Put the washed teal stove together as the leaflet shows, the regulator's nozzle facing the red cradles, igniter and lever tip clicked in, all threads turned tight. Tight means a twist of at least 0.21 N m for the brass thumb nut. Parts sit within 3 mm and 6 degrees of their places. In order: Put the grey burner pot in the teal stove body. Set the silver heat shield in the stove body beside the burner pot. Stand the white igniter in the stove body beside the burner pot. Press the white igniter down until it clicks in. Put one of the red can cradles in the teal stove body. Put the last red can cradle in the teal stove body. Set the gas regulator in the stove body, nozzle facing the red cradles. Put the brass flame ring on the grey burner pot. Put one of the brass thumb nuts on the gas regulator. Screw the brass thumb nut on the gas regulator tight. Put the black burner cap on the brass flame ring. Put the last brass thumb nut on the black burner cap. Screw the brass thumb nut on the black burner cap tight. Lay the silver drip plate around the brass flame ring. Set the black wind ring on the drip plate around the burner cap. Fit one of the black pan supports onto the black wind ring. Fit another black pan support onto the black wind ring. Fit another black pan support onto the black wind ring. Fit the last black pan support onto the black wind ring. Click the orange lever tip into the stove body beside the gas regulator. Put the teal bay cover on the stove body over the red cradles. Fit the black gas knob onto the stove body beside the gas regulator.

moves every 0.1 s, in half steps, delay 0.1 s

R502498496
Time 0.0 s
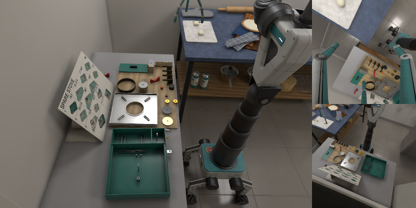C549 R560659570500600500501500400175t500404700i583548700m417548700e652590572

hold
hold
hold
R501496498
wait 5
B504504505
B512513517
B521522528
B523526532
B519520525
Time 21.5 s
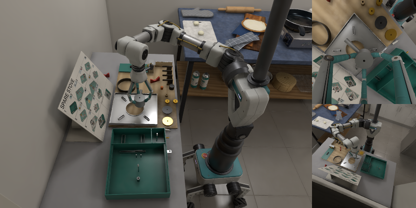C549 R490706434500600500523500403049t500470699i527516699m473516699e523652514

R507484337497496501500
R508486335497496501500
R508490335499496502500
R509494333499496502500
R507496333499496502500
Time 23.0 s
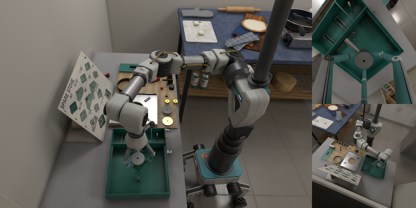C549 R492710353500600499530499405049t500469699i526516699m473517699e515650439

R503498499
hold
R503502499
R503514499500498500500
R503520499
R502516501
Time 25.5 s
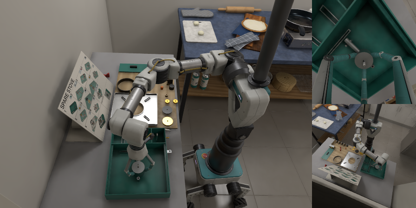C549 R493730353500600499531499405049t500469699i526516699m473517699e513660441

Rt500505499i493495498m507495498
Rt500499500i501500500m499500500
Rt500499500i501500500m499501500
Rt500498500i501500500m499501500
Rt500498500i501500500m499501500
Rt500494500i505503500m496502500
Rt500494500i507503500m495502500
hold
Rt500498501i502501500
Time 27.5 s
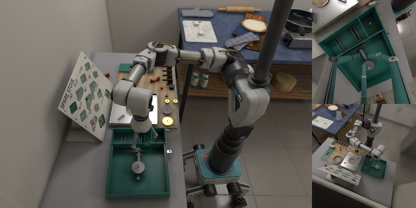C549 R496708377499600498561499421027t500480700i517510699m483510699e511650465

R530476659503434499500t500508498i493496498m507496498
R530482659503432499500t500500499i499499500m501499500
R530484659503432499500t500498501i500500501e532506651
R532488660503434499500t500497501e546490653
R533490658503434499500e558488652
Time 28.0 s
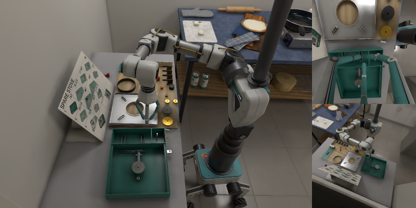C549 R502705406499600498588500453023t500482700i516509699m484509699e513651490

R532494660503434499500
R532496660503432499500
R531498657503434499500
R530500654503436499500
R530502650503436499500
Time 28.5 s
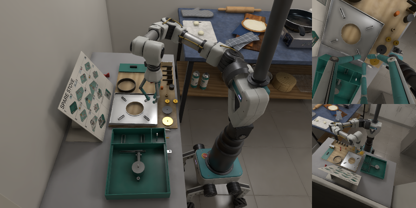C549 R508704442499600499600501501024t500482699i516509700m484509699e531653526

R530502650503436499500
R530504654503434499500
R531506657502434501500
R532508660502432501500
R532510660502432501500
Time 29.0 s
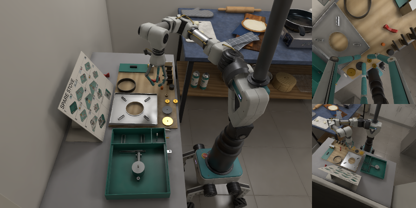C549 R513705473499600499589501545024t500482699i516509700m484509699e555659548

R531512657503434499500
R530512654503434499500
R529514652503436499500
R529516652502434501500
R530520654502434501500
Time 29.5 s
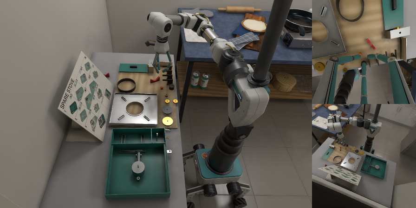C549 R519708502500600499564501577024t500482699i516509700m484509699e578662559

R529524656502434501500
R530528654502434501500e618506512
R530532650502436501500
R528538640502440501500
R526544626502446501500
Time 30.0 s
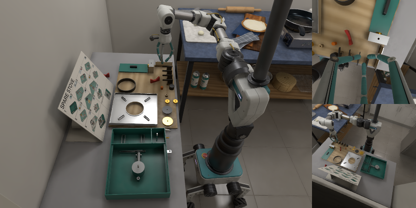C549 R524714533500600499524501597024t500482699i516509700m484509699e603663563

R520546596502458501500
R515544565502472501500
R508530535502484501500
R505516513
hold
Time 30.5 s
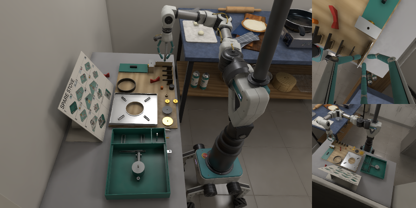C549 R527723550500600500500500600024t500482699i516509700m484509699e615662563

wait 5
R502496496
hold
hold
R499512497
R499528497
R499538497
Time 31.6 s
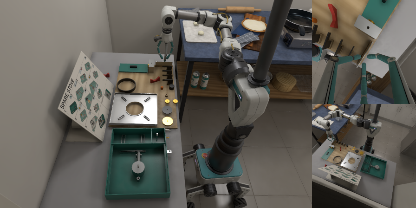C549 R527723550500600500500500600024t500482699i516509700m484509699e615662563

R501538498e500506500
R504524497
R504512497
hold
Rt500502500i497498500m502499500
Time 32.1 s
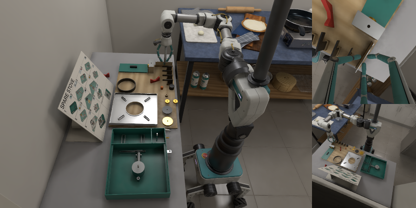C549 R527730550500600500500500600024t500482699i516509700m484509699e615663563

Rt500505500i495497500m504498500
Ri495497500
Rt500505500i495497500m504498500
Rt500505500i495497500m504498500
Rt500505500i495497500m504498500
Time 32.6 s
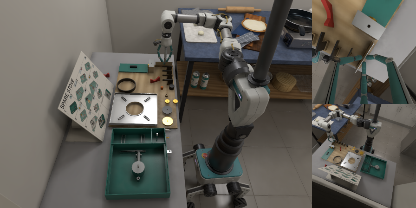C549 R527730550500600500500500600012t500488699i510506700m488507699e615663563

Rt500505500i495497500m504498500
Rt500499500i495496499m504498500
Rt500499500m504497500
Rt500507498i493495497m505497498
Rt500516494i484490492m513492493
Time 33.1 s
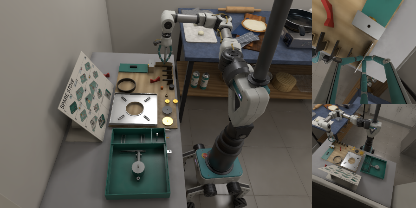C549 R527730550500600500500500600003t500489700i505503700m494504700e615663563

Rt500522491i475485486m522487488
R501496498t500521491i474483485m523486487
R501492498i475483486m522486488
R501486498i476484486
R501474498
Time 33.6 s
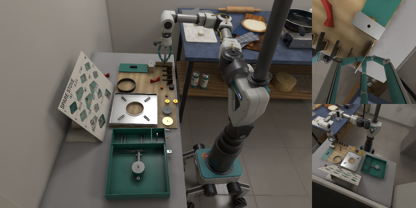C549 R527730550500600500500500600000t500493699i503503699m495503698e615663563

R501466498
R502460496
R504460497
R504470497
hold
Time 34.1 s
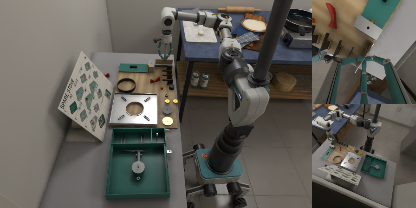C549 R527725550500600500500500600000t500493699i503503699m495503698e615663563

hold
hold
hold
R499472484
R492446465
R483426425
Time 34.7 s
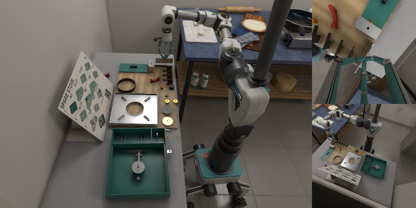C549 R527721549500600500500500600000t500493699i503503699m495503698e613662563

R475424390
R467434360
R464444345501498498500
R463456340
R463464340
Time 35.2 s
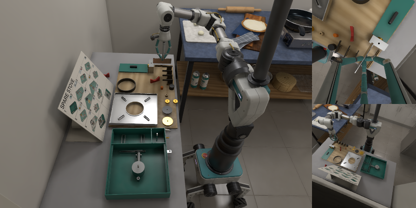C549 R521709529500600500500500600000t500493699i503503699m495503698e599662563

R464472339e365492471
R463476336e363488461
R463480336498498499500
R464482339
R463486336
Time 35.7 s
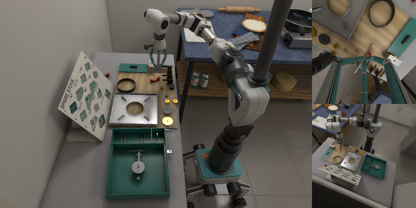C549 R513704497500600501499499600000t500493699i503503699m495503698e570660556

R462488333499498502500
R463490332499498502500e376472412
R464494334e387462403
R464494339e395464396
R464496339e401470388
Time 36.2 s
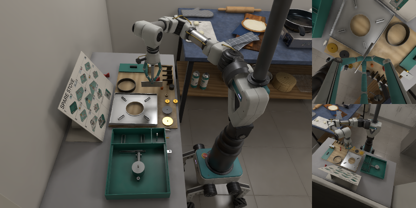C549 R505702464501600500497500600000t500493699i503503699m495503698e542656539

R463500338497498501500e412460382
R463502336e421460378
R464504334
R462508333499498502500
R461512332
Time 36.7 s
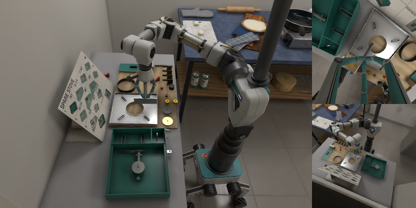C549 R497702431501600500496500600000t500493699i503503699m495503698e523648513

R463514336499498502500
R464518339
R464522343
R467530351
R471536366497498501500
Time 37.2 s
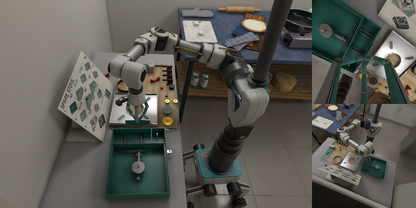C549 R489706399501600500495500600000t500493699i503503699m495503698e512647483

R479540397
R485542429
R492530461
R498516481
hold
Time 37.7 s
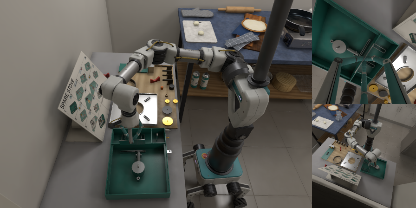C549 R485714379502600500494500600000t500493699i503503699m495503698e511651463

R502500496499500502500
hold
R503498499
R503506499
R503524499499500502500
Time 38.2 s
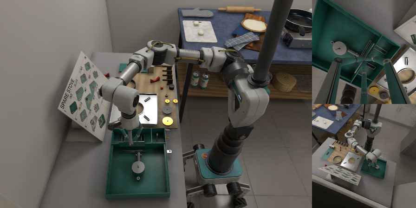C549 R484715378501600499495501600000t500493699i503503699m495503698e510651463

R503542499
R503556499
R503556499
R503548499
R503534499
